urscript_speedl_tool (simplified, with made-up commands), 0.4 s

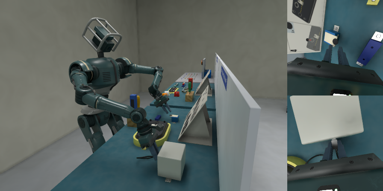R 44 470 700, 37 92 -15, -35 -1 -94, 17. L 175 456 1255, 54 82 -20, -77 57 29, 19. Base. Camera 524, -1 25 97, 100 4 0

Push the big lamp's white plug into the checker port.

right: speedl(in_tool([0.003, -0.001, 0.001, 0.00, 0.00, 0.00]), a=5)
right: rq_move(255)
left: speedl(in_tool([0.000, 0.000, 0.000, 0.00, 0.00, 0.00]), a=5)
left: rq_move(211)
set_base([0.000, 0.000, 0.000])
